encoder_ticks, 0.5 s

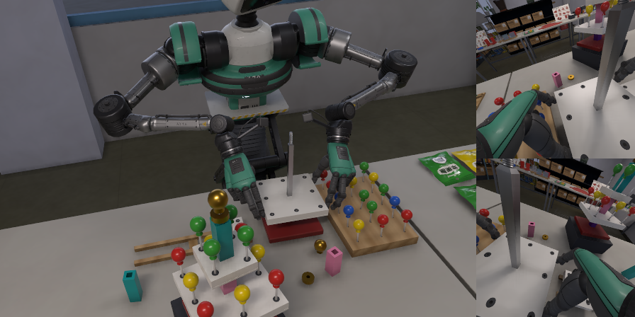R joints 67 53 -71 121 39 -68 83, 502 -92 95, 3 31 -95, 99 -12 -1, 91, tips 9 -5 124, 19 99 126, 6 103 125, -9 41 64, -22 39 58. L joints 74 55 -79 118 45 -57 81, 512 86 91, -1 -37 -93, -100 -4 2, 93, tips 14 6 123, 23 -100 126, 6 -103 125, -10 -40 66, -22 -39 59. Torso joints 227. Base. Camera 1254 -273 754, -82 15 -56, 21 98 -6
2805,2652,1240,3429,2492,1273,2994,91,9,-5,124,19,99,126,6,103,125,-9,41,64,-22,39,58,2886,2673,1147,3389,2558,1401,2964,93,14,6,123,23,-100,126,6,-103,125,-10,-40,66,-22,-39,59,227,0,0,2048

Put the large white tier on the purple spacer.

2796,2661,1240,3432,2489,1288,2991,94,15,-7,125,24,101,126,6,102,125,-10,41,64,-21,39,58,2879,2680,1147,3390,2560,1418,2954,89,19,6,123,28,-93,127,6,-103,125,-10,-40,66,-21,-39,59,227,0,0,2048
